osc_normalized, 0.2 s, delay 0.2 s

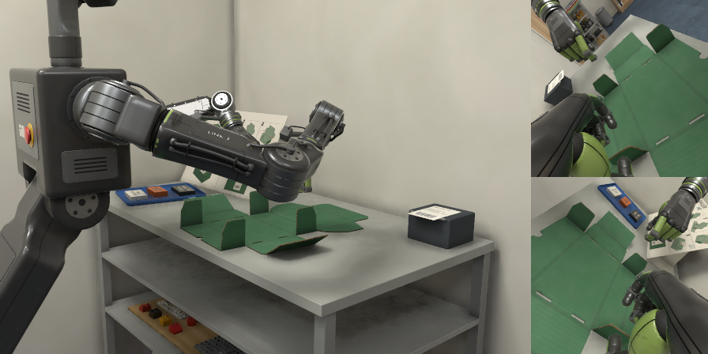R 526 -117 123, 5 3 -100, 1 100 3, 25, tips 17 19 106, 16 74 107, 6 43 74, -10 40 66, -21 39 59. L 533 146 123, 5 -2 -100, 0 100 -2, 24, tips 17 -20 106, 17 -74 108, 6 -43 74, -10 -40 66, -21 -39 60. Base. Camera -295 -1203 442, 55 81 -20, 83 -56 0

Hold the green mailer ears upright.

[0.009, 0.005, 0.004, -0.005, 0.001, -0.006, 0.49, 0.000, 0.000, 0.000, 0.000, 0.000, 0.000, 0.000, 0.000, 0.000, 0.000, 0.000, 0.000, 0.000, 0.000, 0.000, 0.012, -0.010, 0.006, 0.000, 0.000, 0.000, 0.50, 0.000, 0.000, 0.000, 0.000, 0.000, 0.000, 0.000, 0.000, 0.000, 0.000, 0.000, 0.000, 0.000, 0.000, 0.000, 0.000, 0.000, 0.000]
